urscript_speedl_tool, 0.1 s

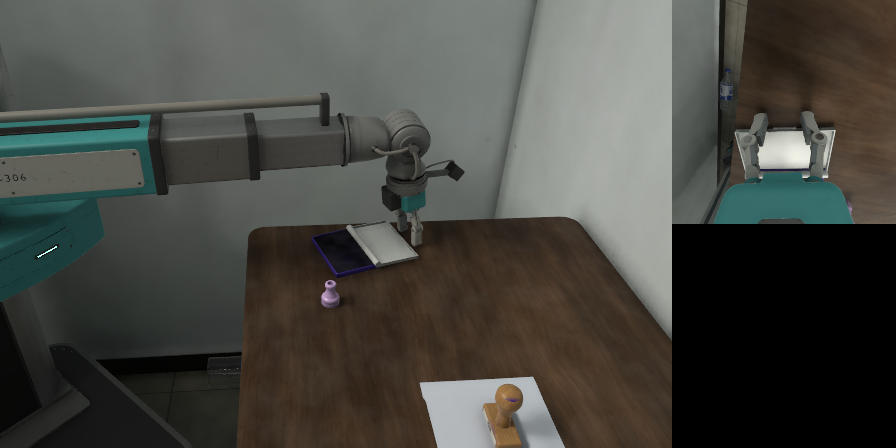R 142 597 874, 13 99 6, 41 0 -91, 37. Camera 610, 1 55 83, 100 -2 0

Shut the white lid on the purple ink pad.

speedl(in_tool([0.000, 0.000, 0.000, 0.00, 0.00, 0.00]), a=5)
rq_move(120)
